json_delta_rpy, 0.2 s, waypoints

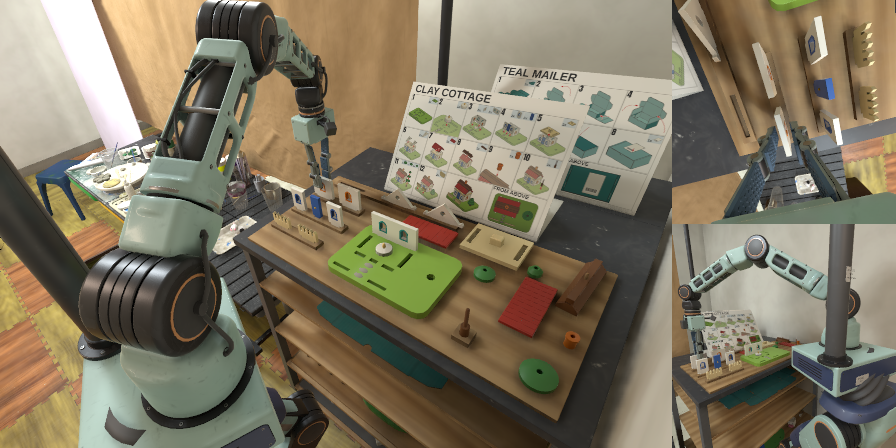R 429 481 83, -1 0 -100, -93 -36 0, 24. Base. Camera 113 -353 598, 30 74 -61, 89 -45 -11

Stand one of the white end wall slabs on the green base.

{"arm": {"position": {"x": 0.3, "y": 0.0, "z": -4.6}, "rotation": {"roll": 0.1, "pitch": -0.1, "yaw": 0.0}}}
